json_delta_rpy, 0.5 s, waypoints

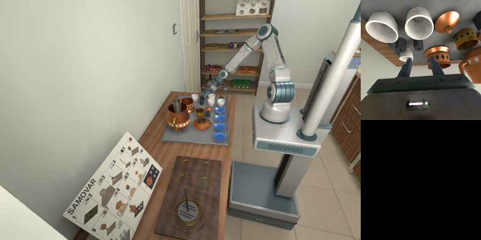R 525 -282 105, 64 6 -76, -10 100 0, 48. Camera 304 965 827, 27 -75 -61, -96 -28 -8

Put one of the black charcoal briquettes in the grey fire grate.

{"arm": {"position": {"x": 19.4, "y": -3.4, "z": -51.6}, "rotation": {"roll": -0.2, "pitch": -0.1, "yaw": 0.3}}}
